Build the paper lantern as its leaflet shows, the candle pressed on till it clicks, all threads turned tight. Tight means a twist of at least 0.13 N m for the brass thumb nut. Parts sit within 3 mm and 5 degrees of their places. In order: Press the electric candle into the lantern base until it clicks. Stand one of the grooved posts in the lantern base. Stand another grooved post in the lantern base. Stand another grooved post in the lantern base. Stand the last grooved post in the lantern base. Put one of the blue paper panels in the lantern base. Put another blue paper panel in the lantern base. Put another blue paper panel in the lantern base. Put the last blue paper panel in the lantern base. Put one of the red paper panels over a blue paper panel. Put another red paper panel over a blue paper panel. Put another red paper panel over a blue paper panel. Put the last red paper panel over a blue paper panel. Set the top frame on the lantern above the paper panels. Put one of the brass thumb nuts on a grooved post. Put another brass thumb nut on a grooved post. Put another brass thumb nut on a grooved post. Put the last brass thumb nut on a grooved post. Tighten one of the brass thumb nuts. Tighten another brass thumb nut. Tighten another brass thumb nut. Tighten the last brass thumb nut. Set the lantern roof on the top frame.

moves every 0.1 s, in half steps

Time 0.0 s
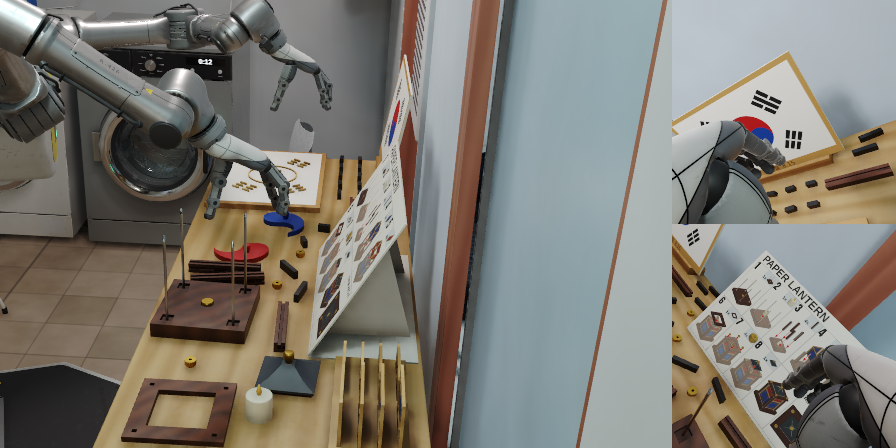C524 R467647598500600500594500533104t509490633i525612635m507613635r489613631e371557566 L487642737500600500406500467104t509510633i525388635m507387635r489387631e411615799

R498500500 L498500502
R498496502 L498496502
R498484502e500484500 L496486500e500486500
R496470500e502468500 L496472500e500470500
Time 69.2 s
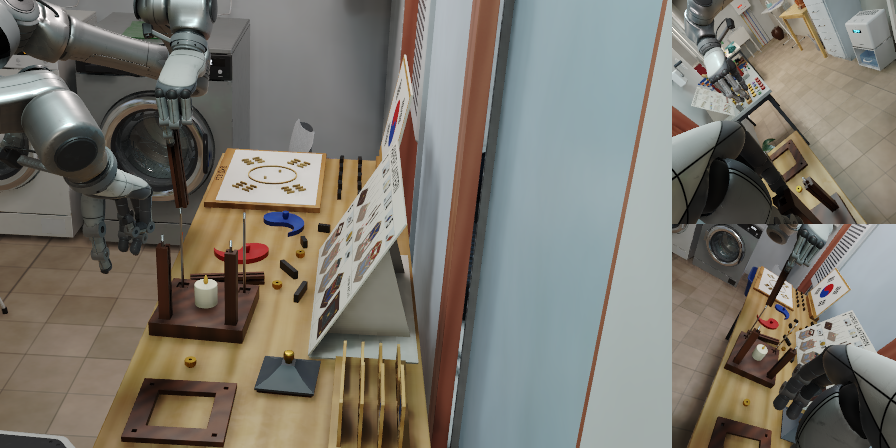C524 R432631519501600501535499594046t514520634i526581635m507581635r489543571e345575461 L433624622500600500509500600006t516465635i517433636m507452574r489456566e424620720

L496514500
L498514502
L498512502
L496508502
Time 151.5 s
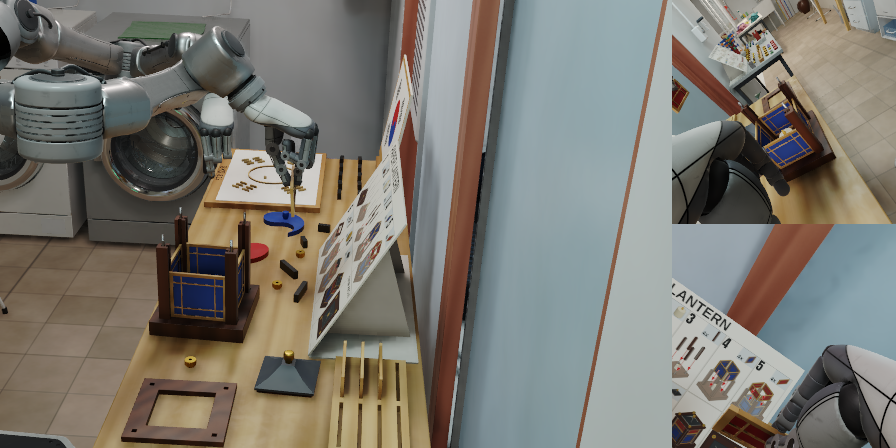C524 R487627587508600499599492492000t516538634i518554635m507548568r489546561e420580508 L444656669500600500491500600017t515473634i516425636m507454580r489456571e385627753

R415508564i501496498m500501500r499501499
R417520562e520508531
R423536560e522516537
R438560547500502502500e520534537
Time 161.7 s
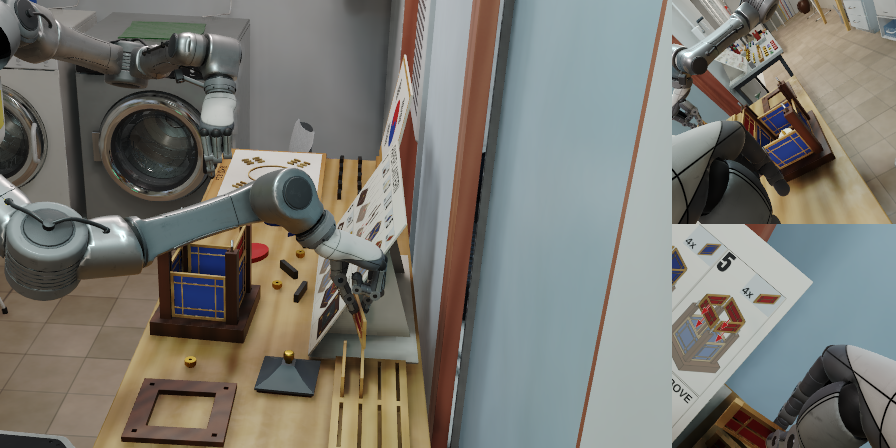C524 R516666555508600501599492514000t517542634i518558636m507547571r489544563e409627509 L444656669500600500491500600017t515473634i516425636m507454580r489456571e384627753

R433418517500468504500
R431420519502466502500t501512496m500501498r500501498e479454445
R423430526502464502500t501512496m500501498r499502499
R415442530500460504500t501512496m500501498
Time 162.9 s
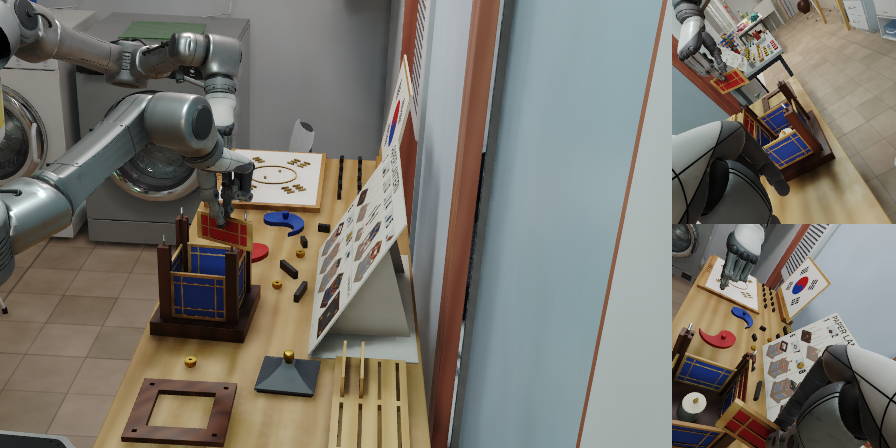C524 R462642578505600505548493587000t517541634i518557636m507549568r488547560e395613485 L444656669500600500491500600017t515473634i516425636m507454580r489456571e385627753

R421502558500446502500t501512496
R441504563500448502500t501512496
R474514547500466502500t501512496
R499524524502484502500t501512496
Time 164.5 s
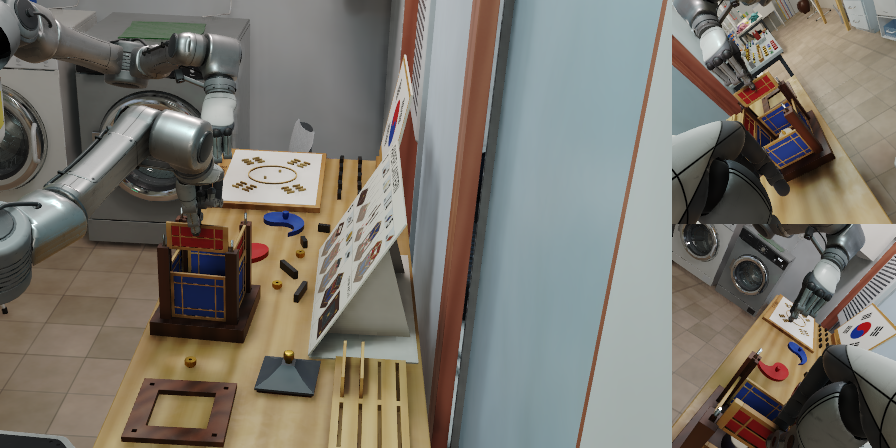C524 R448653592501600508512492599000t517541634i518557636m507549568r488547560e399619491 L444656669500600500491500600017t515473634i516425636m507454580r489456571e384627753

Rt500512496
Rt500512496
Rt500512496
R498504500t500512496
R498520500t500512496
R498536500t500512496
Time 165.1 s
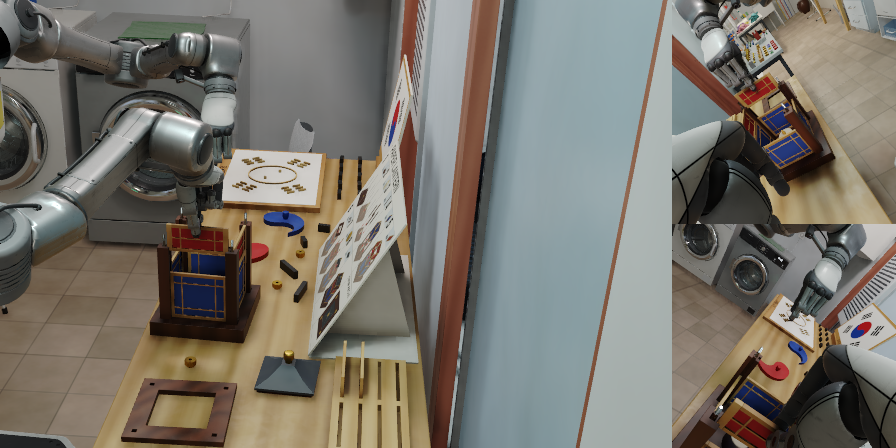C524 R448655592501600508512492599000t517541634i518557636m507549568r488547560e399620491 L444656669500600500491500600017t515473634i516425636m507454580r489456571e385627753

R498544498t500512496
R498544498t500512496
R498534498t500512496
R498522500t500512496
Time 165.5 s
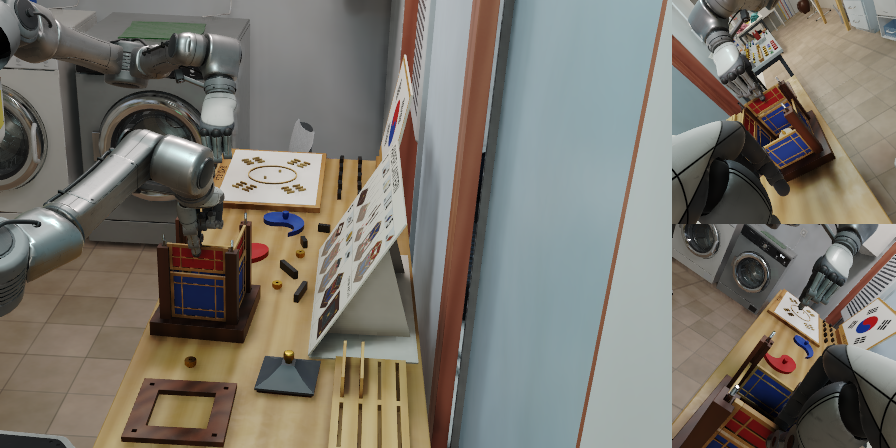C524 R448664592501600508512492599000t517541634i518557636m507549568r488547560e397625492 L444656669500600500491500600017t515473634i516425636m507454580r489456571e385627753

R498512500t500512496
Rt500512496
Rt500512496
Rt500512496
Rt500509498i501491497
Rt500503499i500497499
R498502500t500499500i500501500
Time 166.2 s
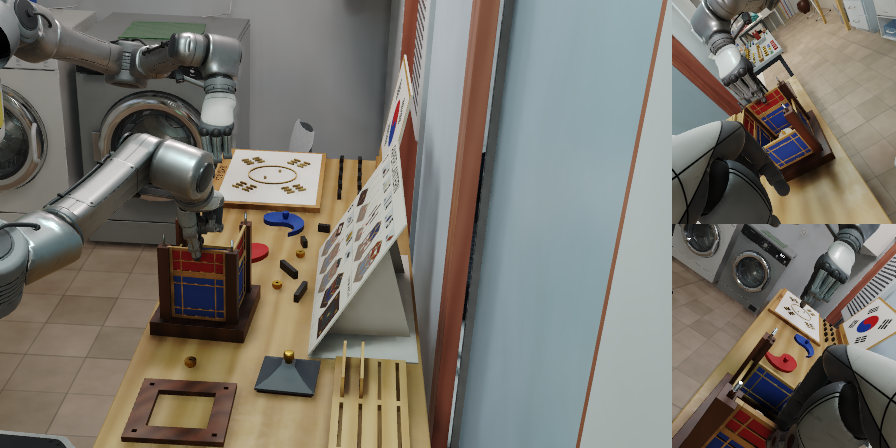C524 R448665592501600508512492599000t517541634i518558636m507549568r488547560e396626492 L444656669500600500491500600017t515473634i516425636m507454580r489456571e385627753

hold
R498500500t500499500i500501500
R498484500
R496468496500502500500t500497500i500503500
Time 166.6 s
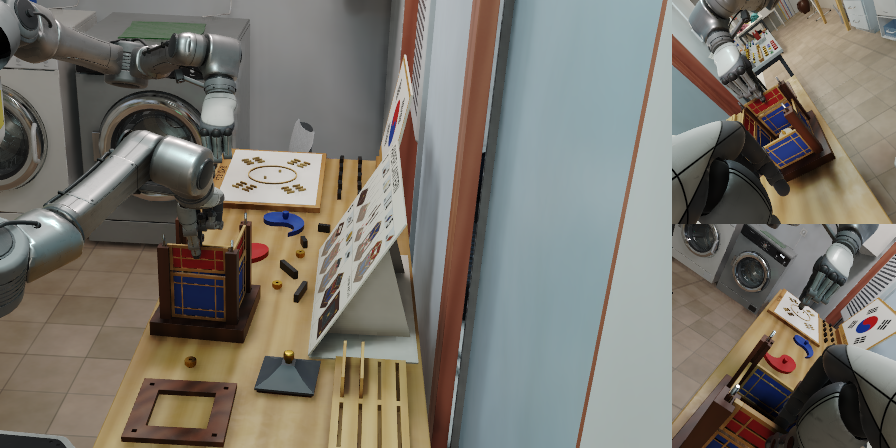C524 R448663592501600508512492599000t517539635i517559636m507549568r488547560e397625492 L444656669500600500491500600017t515473634i516425636m507454580r489456571e385627753

R491466478500516500500t499494499i499508499m500499503r500499503
R492472460498530502500t499495500m500499504r500499506
R520486449498542502500i499505500m500499508
R553496445498552502500t500500501m500499504r501499506
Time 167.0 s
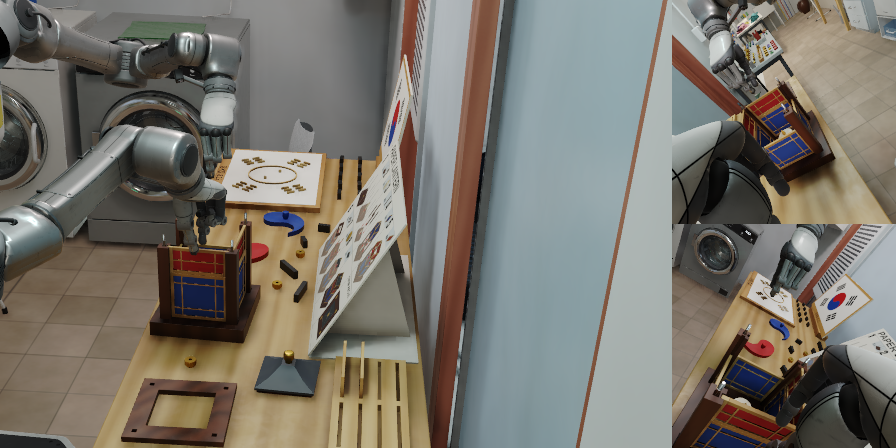C524 R451657583502600507537493593008t516534634i517567636m507547574r489546566e392622487 L444656669500600500491500600017t515473634i516425636m507454580r489456571e384627753

R573502446498556502500t500501500m500500502r501499505
R584502450498556502500m500500502r500498504
R586502450498554500500r500499502
R588502450496554500500r500499501
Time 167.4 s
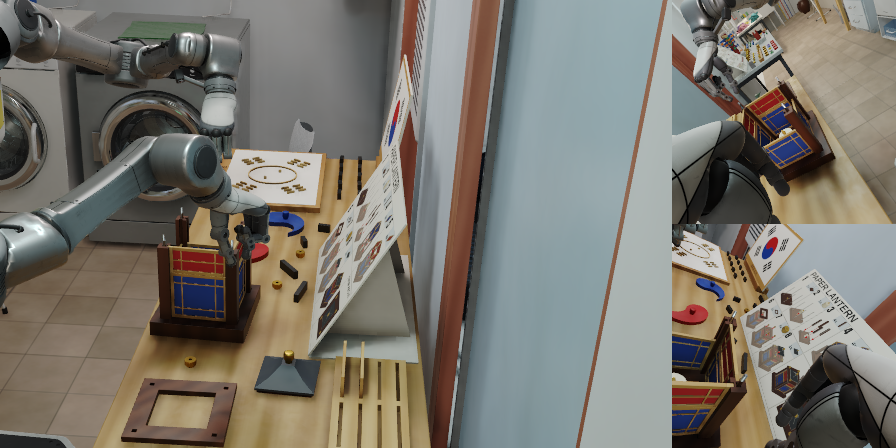C524 R470657572502600505572496570006t516535634i517567636m507547576r489544571e392624487 L444656669500600500491500600017t515473634i516425636m507454580r489456571e385627753

R588504452496556500500m499500502
R590508454496554500500m499500502
R590516456498552500500m500500502
R588528460498548500500m500500502
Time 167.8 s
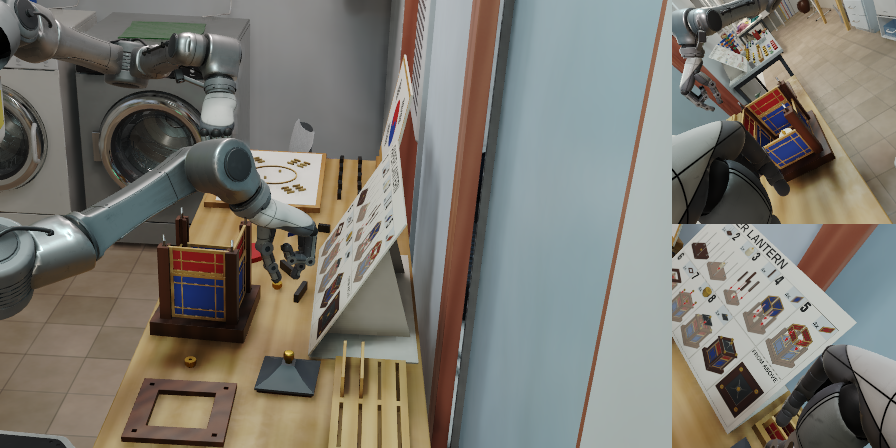C524 R488659563501600503592498540006t516535634i517567636m507547578r489543571e398626494 L444656669500600500491500600017t515473634i516425636m507454580r489456571e385627753

R586540464496542498500m500500502
R585548470496538498500
R581558474496534498500
R577564478496530498500
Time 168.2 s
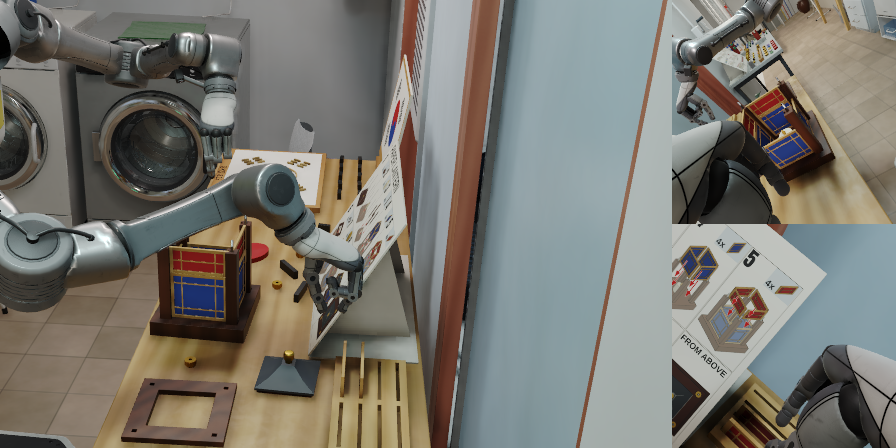C524 R507669556500600502599500512006t516535634i517567636m507547580r489543571e406630507 L444656669500600500491500600017t515473634i516425636m507454580r489456571e385627753

R571568481496526498500
R561568483498522498500
R536560490498514498500
R512544497e507510522
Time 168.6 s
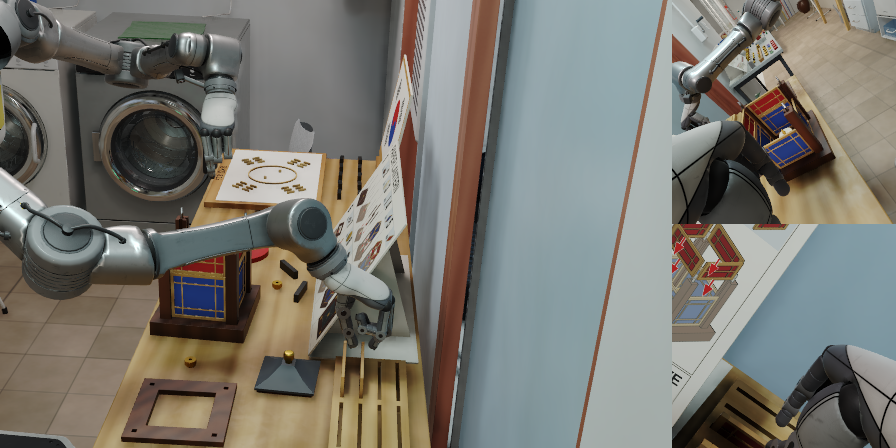C524 R520683553499600501600501496006t516535634i517567636m507547580r489543571e412633520 L445656669500600500491500600017t515473634i516425636m507454580r489456571e385627753

R502524500498502496500
hold
R498502500
hold
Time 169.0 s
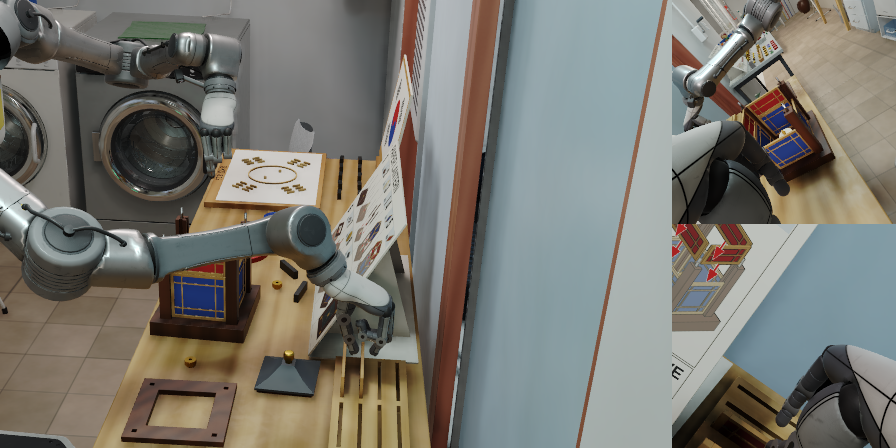C524 R520686553501600500600499495006t516535634i517567636m507547580r489543571e412634521 L444656669500600500491500600017t515473634i516425636m507454580r489456571e385627753

R498504500
R496514500
R496526502
R498530502
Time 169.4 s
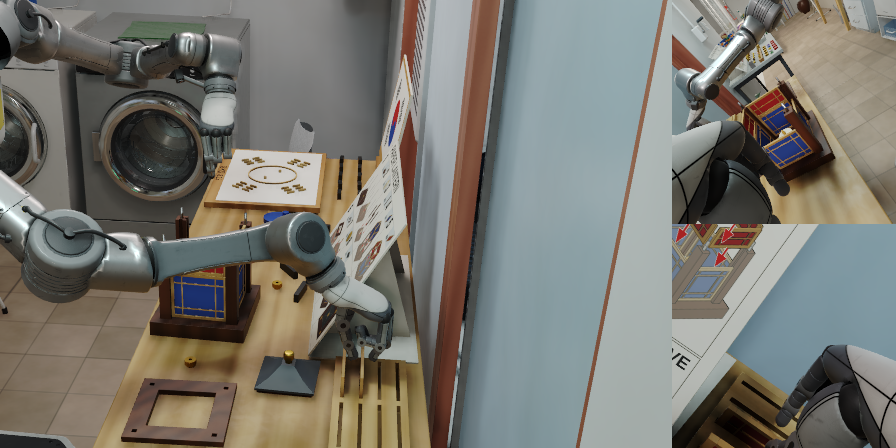C524 R520689553501600500600499495006t516535634i517567636m507547580r489543571e412635521 L444656669500600500491500600017t515473634i516425636m507454580r489456571e385627753

R498530500
R498518498
hold
hold
Rt500502500i500497500
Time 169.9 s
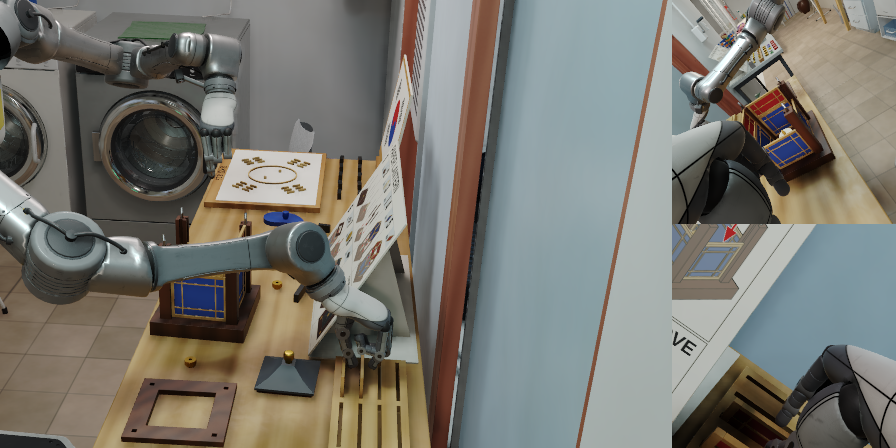C524 R520693553501600500600499495006t516535634i517567636m507547580r489543571e411636523 L444656669500600500491500600017t515473634i516425636m507454580r489456571e385627753

Rt501505500i501494500
Ri501493500
Rt501505500i501493500
R496500500500498498500t501504500i501493499
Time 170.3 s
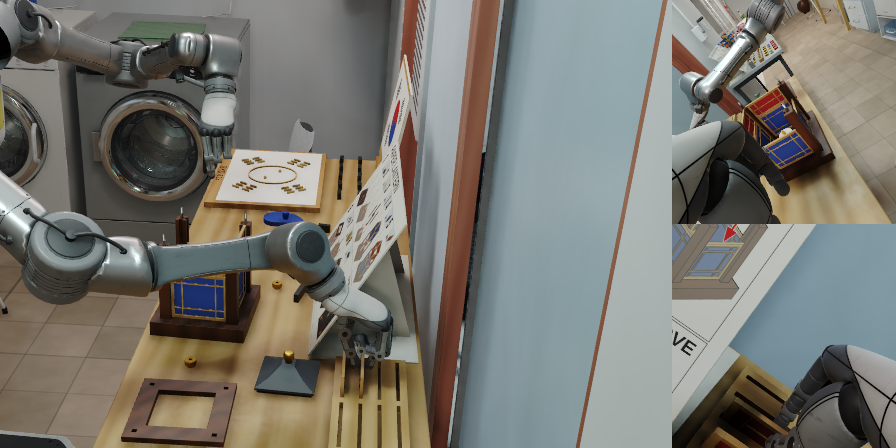C524 R520693553501600500600499495000t517540634i518560636m507547580r489543571e411636523 L444656669500600500491500600017t515473634i516425636m507454580r489456571e385627753

R496500500500498496500t501504500
R498502500500500492500t500503499i500495498
R498498500500500490500t501508497i501492497m500500498r500500498
R498484500t501512495i502488495m500500496r500500497
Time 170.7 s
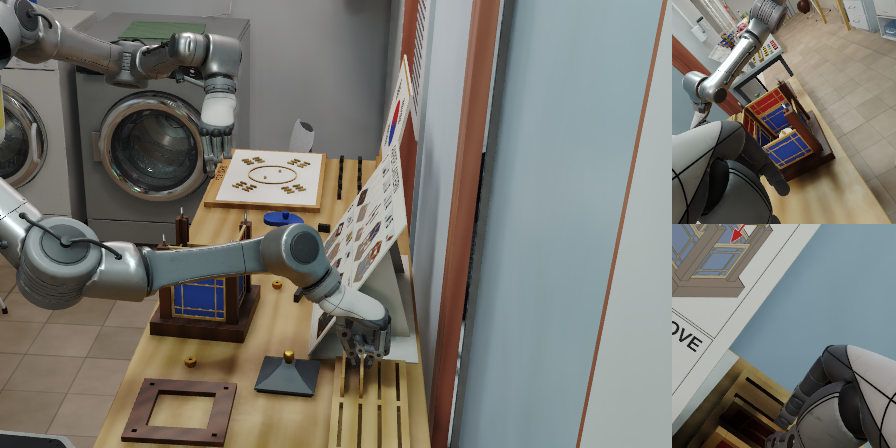C524 R520692553506600499600494496000t517540635i518558636m507547580r489543571e410638521 L444656669500600500491500600017t515473634i516425636m507454580r489456571e385627753

R496466498t501512496r500500497
R488440503502496500500t501512496i502488496m500500497r500500497
R478420509500490500500t501511496m500500497r500500497
R461412516500482500500t501511496m500500497r500500497e491464448
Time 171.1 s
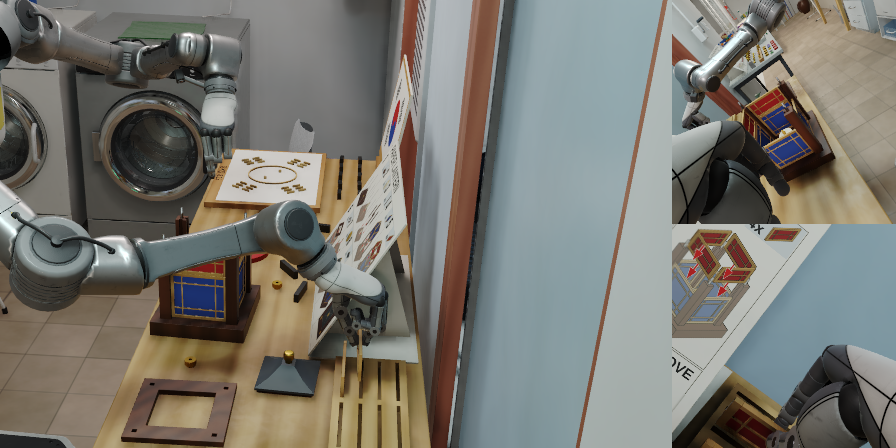C524 R518680554507600500600493499000t517541634i518557636m507547575r489543567e409635516 L445656669500600500491500600017t515473634i516425636m507454580r489456571e385627753

R449412521500476500500t501511497m500500497r500501497
R443412523500474502500t501512496m500500497r500501497
R441412525502472504500t501512496m500500497r500501497
R441412527502470502500t501512496i502489496m500500497r500501497
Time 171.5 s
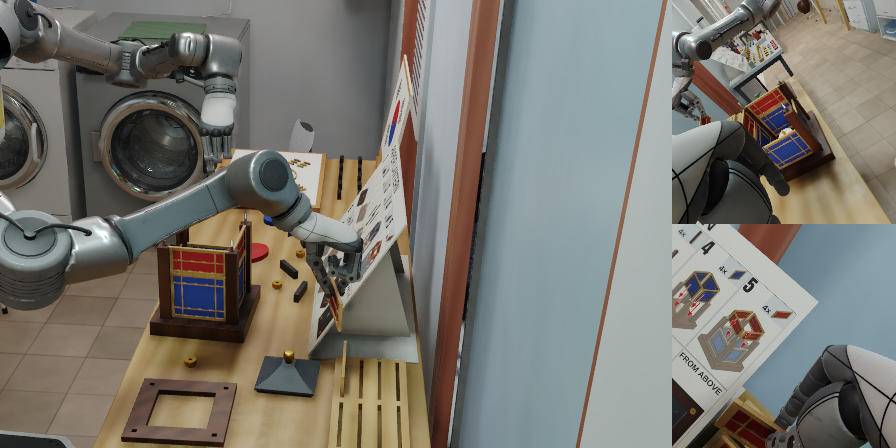C524 R506661559507600501598492518000t517541634i518557636m507547571r489544563e406628504 L444656669500600500491500600017t515473634i516425636m507454580r489456571e384627753

R439412527500470502500t501511496m500501497
R434420535500468502500t501511496r500501499
R430432545500464504500t501512496m500501498r500502499
R427450556500460504500t501512496
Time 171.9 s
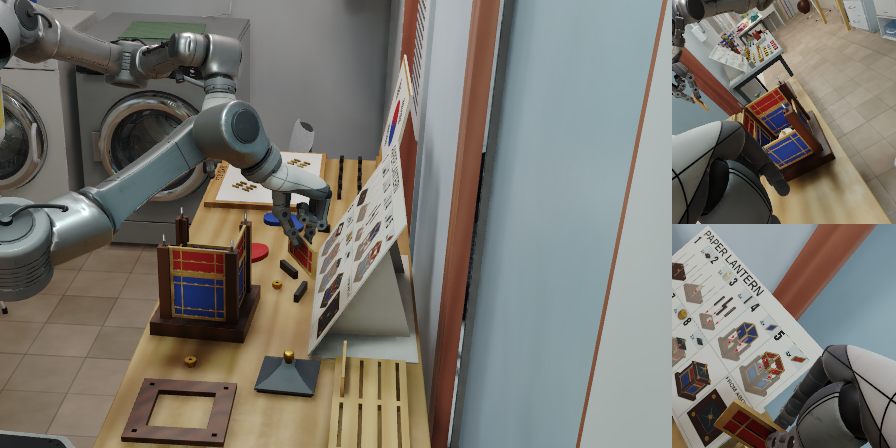C524 R492643566507600502591493541000t517541634i518557636m507548568r489546560e404620496 L444656669500600500491500600017t515473634i516425636m507454580r489456571e384627753

R421466566502456502500t501512496
R422484574502456502500t501512496
R422496576500456502500t501512496e506490502
R422500578500454504500t501512496
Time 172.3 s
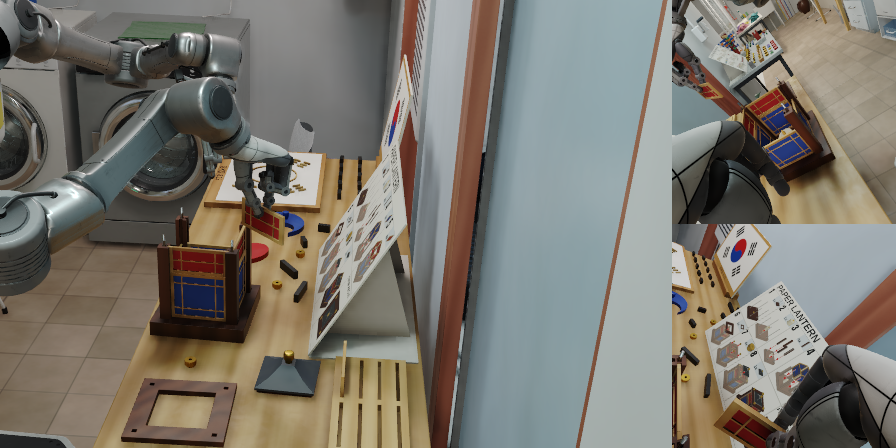C524 R475638582506600504573493568000t517541634i518557636m507549568r489547560e403617495 L444656669500600500491500600017t515473634i516425636m507454580r489456571e385627753

R422502578502454504500t501512496
R422500578502454502500
R424500578500456502500
R428504584500454502500
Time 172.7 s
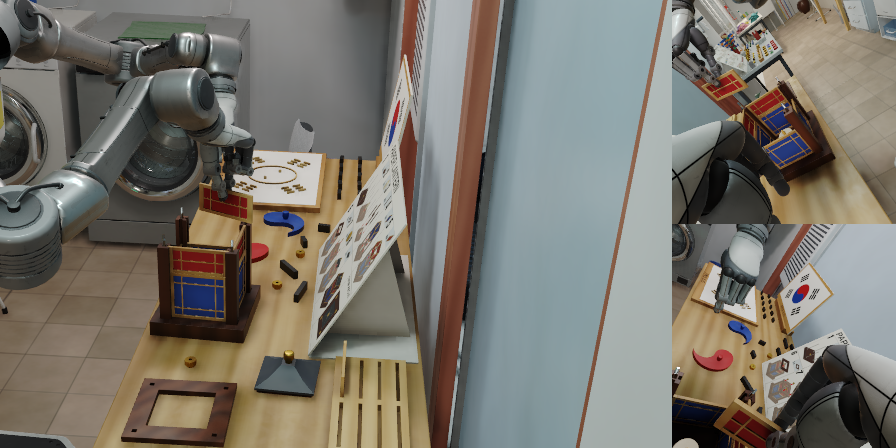C524 R458638598504600505546494589000t517541634i518557636m507549568r489547560e407617499 L444656669500600500491500600017t515473634i516425636m507454580r489456571e385627753

R436506587502454502500
R462512592502456502500
R488522589502460502500
R503530562500474502500
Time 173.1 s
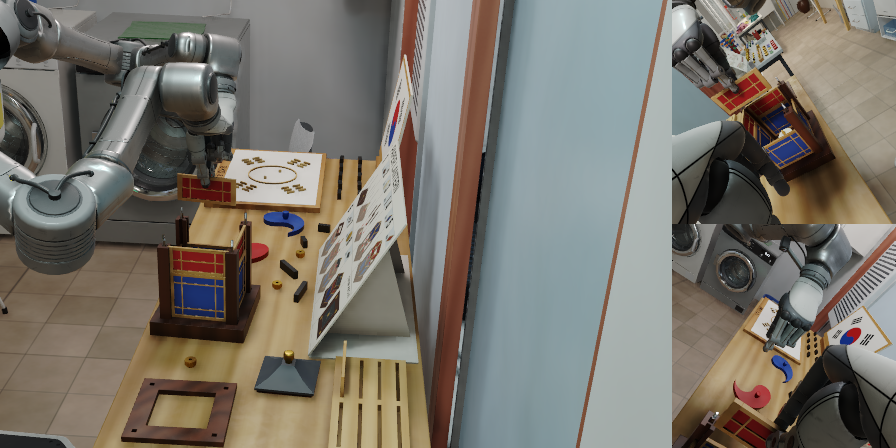C524 R449641617501600506515494599000t517541634i518557636m507549568r489547560e415618512 L444656669500600500491500600017t515473634i516425636m507454580r489456571e385627753

R507534530500488500500
R502522508
R498508500
hold
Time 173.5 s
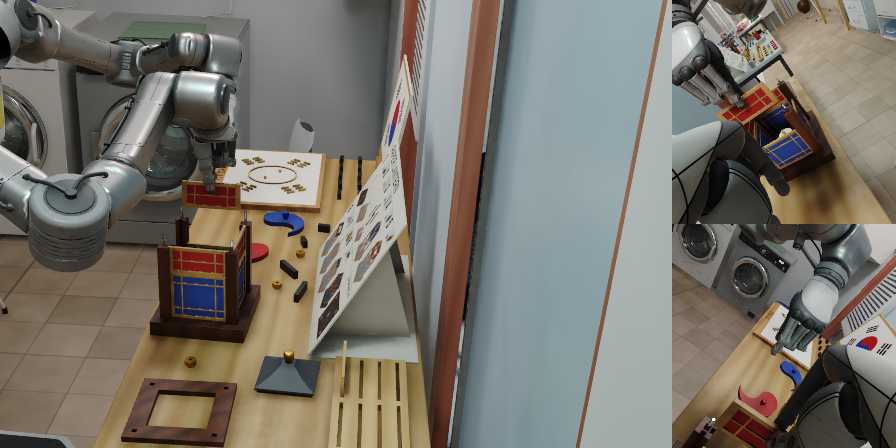C524 R451646621501600506509494599000t517541634i518557636m507549568r489547560e417619515 L444656669500600500491500600017t515473634i516425636m507454580r489456571e385627753

hold
R502512500506506498500
R502524498508510498500
R500530498
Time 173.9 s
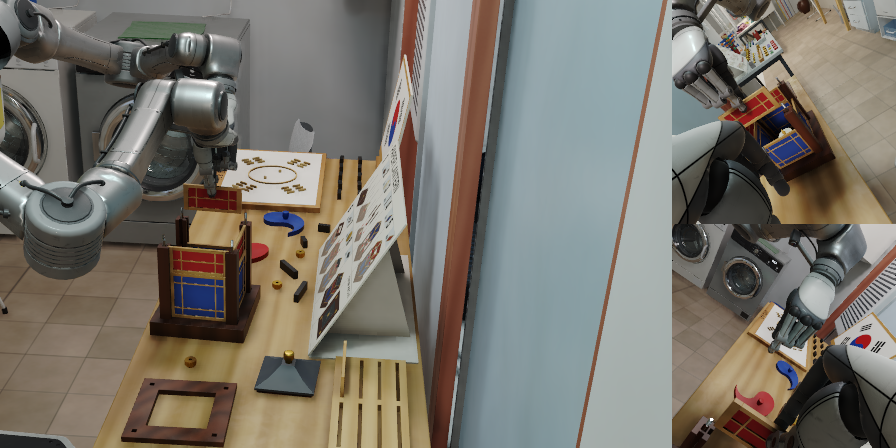C524 R451647622501600509512491599000t517541634i518557636m507549568r489547560e415623514 L444656669500600500491500600017t515473634i516425636m507454580r489456571e384627753

R498528500
R498524500
R498518498
R498510498502500498500
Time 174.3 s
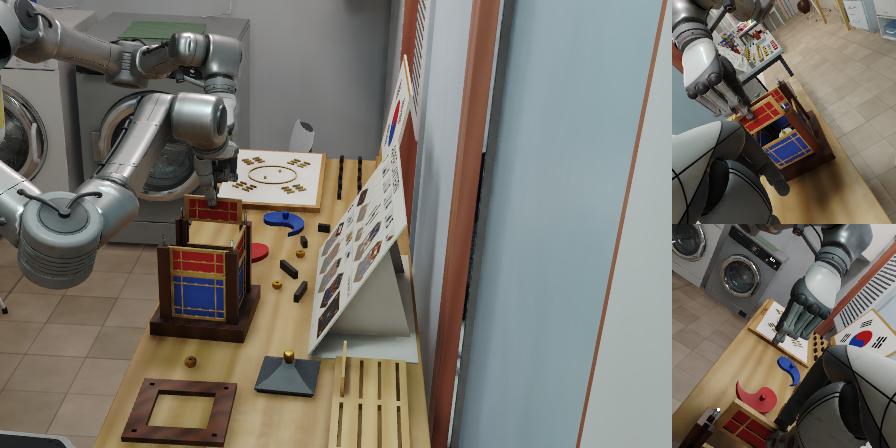C524 R451653622502600510514490599000t517541634i518557636m507549568r489547560e413626514 L444656669500600500491500600017t515473634i516425636m507454580r489456571e384627753

hold
R498500500500500500500
hold
R498504500
